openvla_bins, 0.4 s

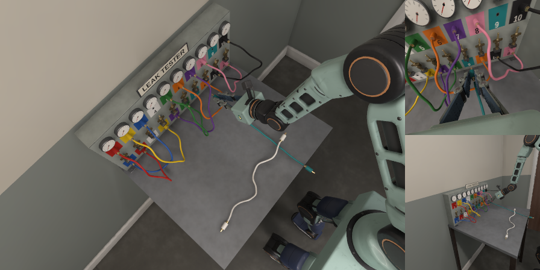R 66 -135 926, -56 -29 78, 67 -71 21, 13. Base. Camera 938, -10 -36 -93

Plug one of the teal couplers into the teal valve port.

107 131 166 128 128 128 0 128 128 128
